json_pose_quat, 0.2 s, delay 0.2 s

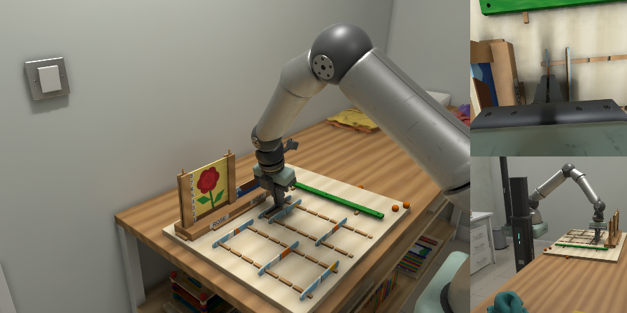R -87 -549 38, -28 0 -96, -2 100 0, 3. Base. Camera 667 26 593, -65 -64 -40, -70 72 -2
{"arm": {"position": [-0.087, -0.549, 0.038], "rotation": [0.140, 0.009, -0.990, -0.001], "gripper": 0.003}, "base": [0.000, 0.000, 0.000]}

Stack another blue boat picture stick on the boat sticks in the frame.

{"arm": {"position": [-0.086, -0.556, 0.106], "gripper": 0.000}}
